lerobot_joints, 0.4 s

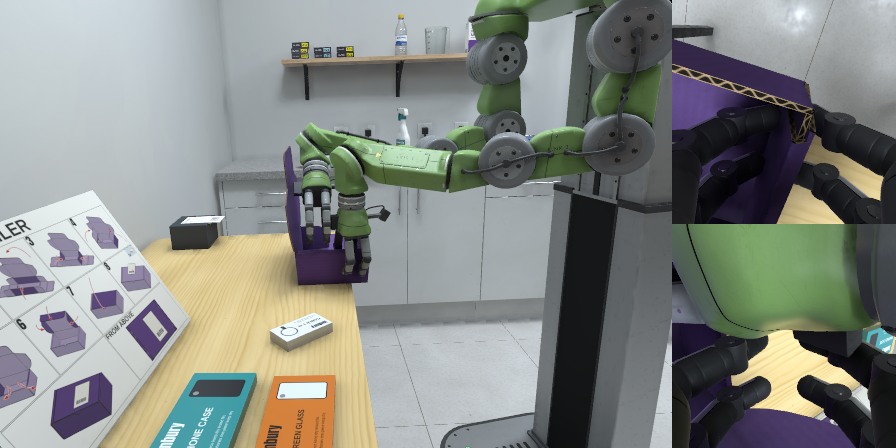R joints 6 -6 65 47 85 -123 -36, 556 -83 124, 11 66 -75, 10 74 67, 18, tips 18 -17 146, 18 17 147, -18 16 146, -18 -17 146. L joints -34 1 67 28 41 -114 -13, 482 -87 33, 1 -7 -100, -9 99 -7, 10, tips 18 17 145, 18 -9 141, -18 -20 145, -18 6 140. Torso joints 722. Base. Camera 707 860 404, -19 -95 -26, -98 21 -4
{"right_j1.pos": 6.3, "right_j2.pos": -5.9, "right_j3.pos": 64.9, "right_j4.pos": 46.6, "right_j5.pos": 85.3, "right_j6.pos": -123.4, "right_j7.pos": -35.7, "right_grip.pos": 14, "right_thumb_x.pos": 18.4, "right_thumb_y.pos": -17.0, "right_thumb_z.pos": 146.5, "right_index_x.pos": 18.4, "right_index_y.pos": 17.2, "right_index_z.pos": 147.0, "right_middle_x.pos": -18.4, "right_middle_y.pos": 16.4, "right_middle_z.pos": 146.4, "right_ring_x.pos": -18.4, "right_ring_y.pos": -17.0, "right_ring_z.pos": 146.3, "left_j1.pos": -33.8, "left_j2.pos": 0.9, "left_j3.pos": 66.9, "left_j4.pos": 27.9, "left_j5.pos": 40.6, "left_j6.pos": -114.0, "left_j7.pos": -13.0, "left_grip.pos": 8, "left_thumb_x.pos": 18.3, "left_thumb_y.pos": 16.8, "left_thumb_z.pos": 144.8, "left_index_x.pos": 18.4, "left_index_y.pos": -9.3, "left_index_z.pos": 141.4, "left_middle_x.pos": -18.4, "left_middle_y.pos": -19.7, "left_middle_z.pos": 145.5, "left_ring_x.pos": -18.4, "left_ring_y.pos": 6.2, "left_ring_z.pos": 140.0, "t1.pos": 722.4, "forward.pos": 0.0, "left.pos": 0.0, "turn_left.pos": 0.0}

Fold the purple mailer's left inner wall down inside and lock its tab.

{"right_j1.pos": 8.2, "right_j2.pos": -8.0, "right_j3.pos": 61.7, "right_j4.pos": 49.1, "right_j5.pos": 81.9, "right_j6.pos": -117.9, "right_j7.pos": -39.3, "right_grip.pos": 14, "right_thumb_x.pos": 18.5, "right_thumb_y.pos": -17.0, "right_thumb_z.pos": 146.5, "right_index_x.pos": 18.4, "right_index_y.pos": 17.4, "right_index_z.pos": 146.9, "right_middle_x.pos": -18.4, "right_middle_y.pos": 16.7, "right_middle_z.pos": 146.6, "right_ring_x.pos": -18.4, "right_ring_y.pos": -17.0, "right_ring_z.pos": 146.3, "left_j1.pos": -33.8, "left_j2.pos": 1.0, "left_j3.pos": 66.7, "left_j4.pos": 27.9, "left_j5.pos": 40.6, "left_j6.pos": -113.9, "left_j7.pos": -13.1, "left_grip.pos": 0, "left_thumb_x.pos": 18.6, "left_thumb_y.pos": 14.3, "left_thumb_z.pos": 144.2, "left_index_x.pos": 18.4, "left_index_y.pos": -3.8, "left_index_z.pos": 139.7, "left_middle_x.pos": -18.4, "left_middle_y.pos": -15.7, "left_middle_z.pos": 144.3, "left_ring_x.pos": -18.4, "left_ring_y.pos": 2.5, "left_ring_z.pos": 138.2, "t1.pos": 722.3, "forward.pos": 0.0, "left.pos": 0.0, "turn_left.pos": 0.0}
